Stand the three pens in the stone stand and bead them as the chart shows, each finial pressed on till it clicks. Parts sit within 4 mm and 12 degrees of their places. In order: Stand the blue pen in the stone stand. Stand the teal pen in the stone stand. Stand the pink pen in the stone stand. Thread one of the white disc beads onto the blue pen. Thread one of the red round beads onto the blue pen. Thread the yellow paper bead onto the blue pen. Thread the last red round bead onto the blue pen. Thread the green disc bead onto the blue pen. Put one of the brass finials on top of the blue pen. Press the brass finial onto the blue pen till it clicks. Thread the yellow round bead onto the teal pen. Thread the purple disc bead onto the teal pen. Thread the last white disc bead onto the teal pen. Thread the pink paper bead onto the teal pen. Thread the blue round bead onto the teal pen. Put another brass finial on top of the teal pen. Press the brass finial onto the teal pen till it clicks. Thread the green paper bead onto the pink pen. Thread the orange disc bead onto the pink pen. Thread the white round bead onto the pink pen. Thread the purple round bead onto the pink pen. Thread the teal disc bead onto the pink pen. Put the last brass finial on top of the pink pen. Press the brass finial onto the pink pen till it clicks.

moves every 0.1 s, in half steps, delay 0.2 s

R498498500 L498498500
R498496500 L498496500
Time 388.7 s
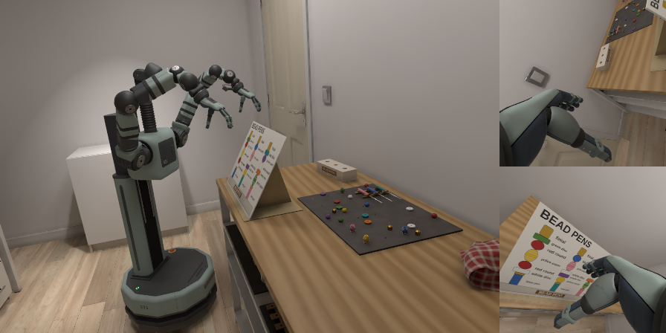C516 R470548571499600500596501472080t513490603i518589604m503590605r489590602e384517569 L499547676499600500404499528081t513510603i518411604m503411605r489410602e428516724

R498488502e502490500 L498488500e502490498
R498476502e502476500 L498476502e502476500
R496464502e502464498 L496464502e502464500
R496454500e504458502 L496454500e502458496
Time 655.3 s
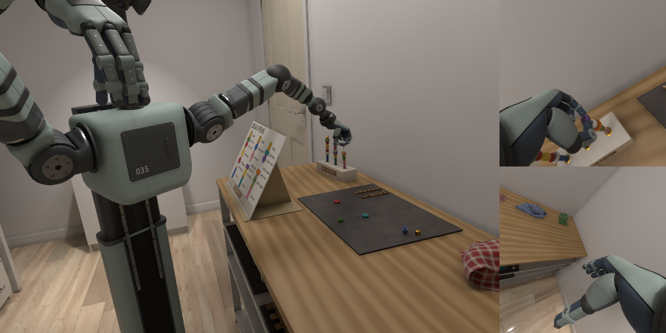C516 R469502342500600501570501429080t513490603i518589604m503590605r489590602e392471382 L594583578506598482411497455005t515474590i516451591m505462554r491465549e527507532

hold
hold
hold
hold
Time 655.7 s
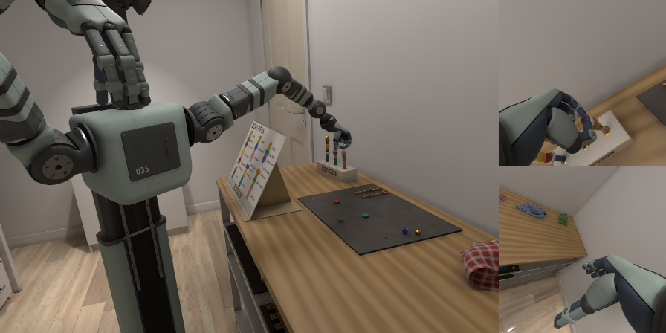C516 R469502342500600501570501429080t513490603i518589604m503590605r489590602e392471382 L594585578506598482411497455005t515474590i516451591m505462554r491465549e528508532

L496498498
hold
hold
hold
Lt500498499i500502500
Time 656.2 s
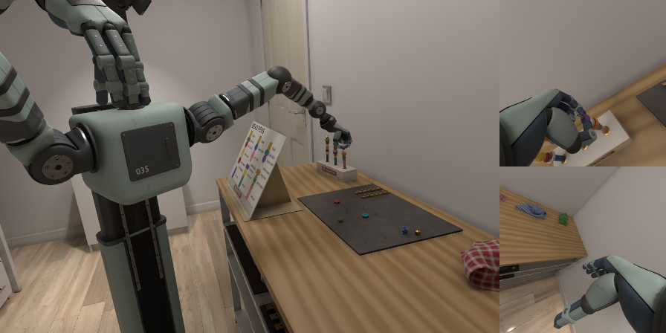C516 R469502342500600501570501429080t513490603i518589604m503590605r489590602e392471382 L594585578506598482411497455005t515474590i516451591m505462554r491465549e528508532

Lt500501500i500501500
Li500499500
Lt500501500
Lt500501500i500499500
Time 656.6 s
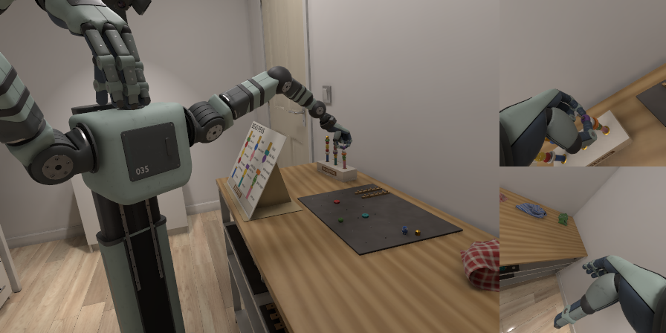C516 R469502342500600501570501429080t513490603i518589604m503590605r489590602e392471382 L594585578506598482411497455006t515475590i515450592m505462554r491465549e528508532

Lt500502500i500499500
Lt500505500i500495499
Lt499505500i499492499m500501504r500501503
Lt499503500m500500505r500501505
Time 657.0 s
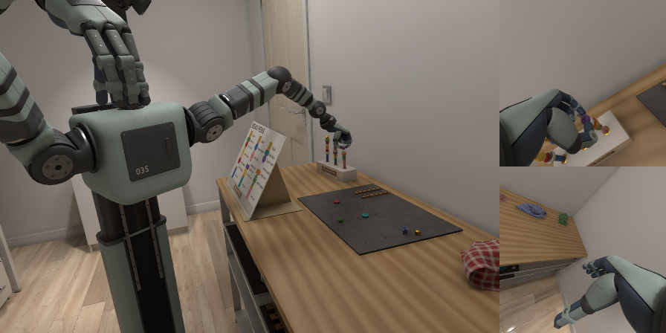C516 R469502342500600501570501429080t513490603i518589604m503590605r489590602e392471382 L594585578506598482411497455010t515477590i515448592m505462554r491465549e528508532

Lm500500505
Lm500500504r500500504
hold
L497484501
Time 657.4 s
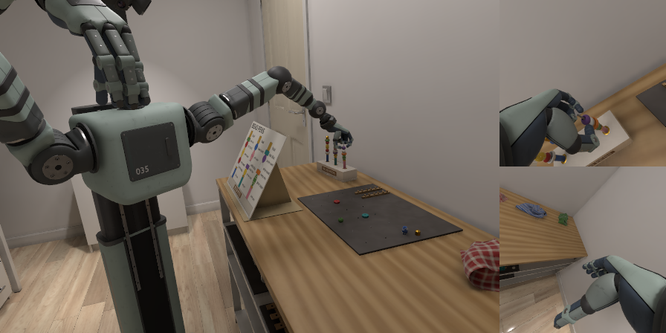C516 R469502342500600501570501429080t513490603i518589604m503590605r489590602e392471382 L594585578506598482411497455016t514480590i514441591m505463560r491466553e528508532

L498462499m500500501
L496448485500498500500
L494446460502494501500
L491462431502490501500
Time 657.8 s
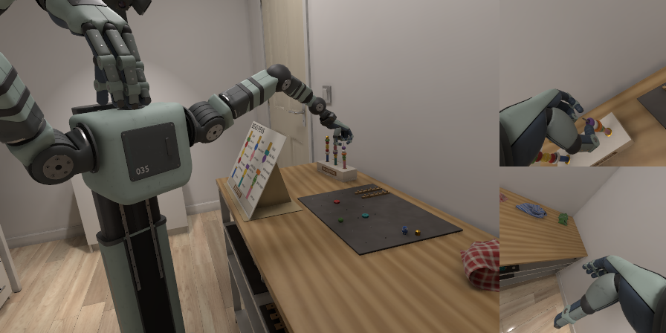C516 R469502342499600500570501429080t513490603i518589604m503590605r489590602e392471382 L594580578506598482411497455016t514480590i514441591m505463562r491466555e527506531

L488492407504486502500
L487516396504484502500
L488528394503482503500e514488384
L486534398503480503500e509498386
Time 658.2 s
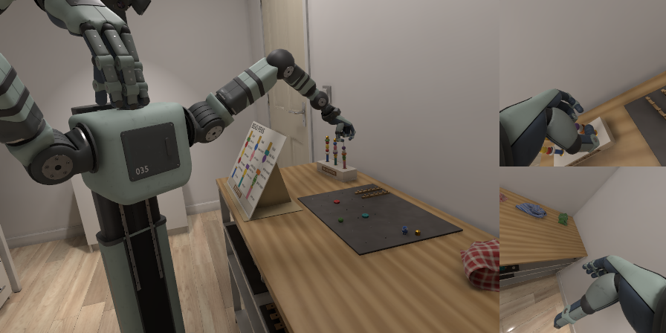C516 R468502341500600501570501429080t513490603i518589604m503590605r489590602e392471382 L593575562507599484415498448016t514480590i514441591m505463562r491466555e529496515

L484538397505480504500
L484538397505482504500
L484536397503482503500
L484536397504482502500
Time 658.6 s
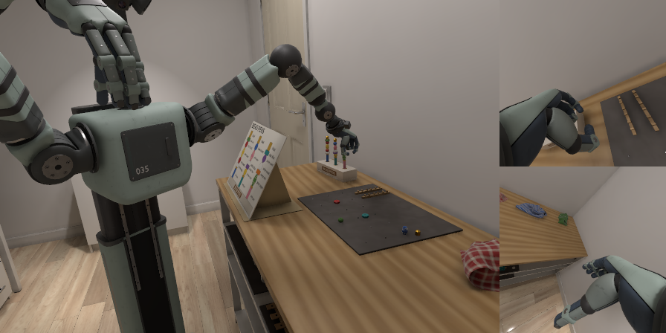C516 R469502342499600500570501429080t513490603i518589604m503590605r489590602e392470382 L590583540506599488423497436016t514480590i514441591m505463562r491466555e530494491

L486536398504482502500
L486536398503482503500
L486536398503482503500
L486538398503482503500
